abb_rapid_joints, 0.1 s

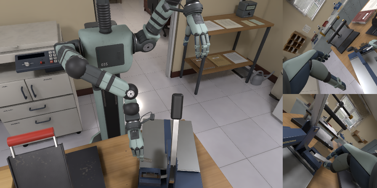R joints 106 -3 56 78 60 33 11, 634 -1 105, 34 6 -94, 91 -27 31, 1, tips 13 30 104, 13 50 105, 5 38 53, -9 35 47. L joints 160 22 50 69 77 -37 -49, 516 225 487, 0 0 -100, -100 0 0, 81, tips 13 10 103, 18 -89 104, 3 -89 105, -11 -90 102. Torso joints 782. Camera 1079 -165 812, -73 26 -63, 33 94 1
T_ROB_R: MoveAbsJ [106.2,-3.2,56.2,77.6,59.6,33.0,10.8], vmax, fine, tool0;
T_ROB_R: g_MoveTo 1.0;
T_ROB_R: Set_thumb [12.8,30.0,103.8];
T_ROB_R: Set_index [13.2,49.8,104.8];
T_ROB_R: Set_middle [5.2,37.5,52.8];
T_ROB_R: Set_ring [-8.6,35.4,47.3];
T_ROB_L: MoveAbsJ [159.9,21.9,49.8,69.2,76.6,-37.4,-49.2], vmax, fine, tool0;
T_ROB_L: g_MoveTo 80.6;
T_ROB_L: Set_thumb [12.6,10.3,103.3];
T_ROB_L: Set_index [17.7,-89.0,104.3];
T_ROB_L: Set_middle [3.4,-89.5,105.3];
T_ROB_L: Set_ring [-10.6,-90.1,102.1];
Set_torso [782.0];

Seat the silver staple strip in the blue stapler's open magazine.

T_ROB_R: MoveAbsJ [103.0,-10.8,53.6,63.5,59.4,31.2,6.4], vmax, fine, tool0;
T_ROB_R: g_MoveTo 0.0;
T_ROB_R: Set_thumb [14.8,47.8,96.5];
T_ROB_R: Set_index [16.0,32.8,97.2];
T_ROB_R: Set_middle [5.2,37.5,52.7];
T_ROB_R: Set_ring [-8.6,35.4,47.2];
T_ROB_L: MoveAbsJ [159.9,21.8,49.9,69.2,76.6,-37.4,-49.1], vmax, fine, tool0;
